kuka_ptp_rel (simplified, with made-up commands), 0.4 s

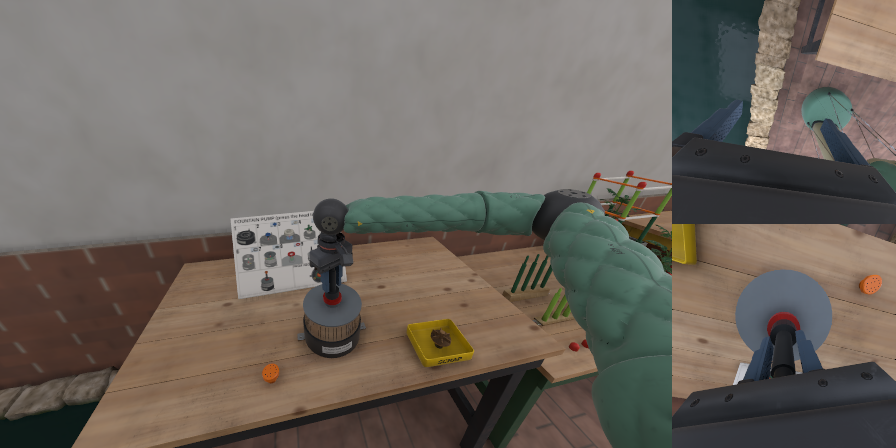R joints 96 44 -96 118 -88 87 -132, 663 -119 196, 0 -1 -100, -45 89 -1, 33. L joints 114 106 -88 134 103 -112 30, 387 578 342, 0 0 -100, 0 -100 0, 110. Torso joints 630. Base. Camera 149 -16 641, 88 -19 -44, -21 -98 0

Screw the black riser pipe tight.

R: PTP_REL {A1 0.00, A2 -0.05, A3 0.02, A4 -0.01, A5 0.06, A6 0.09, A7 -2.69}
R: GRIP(0.0)
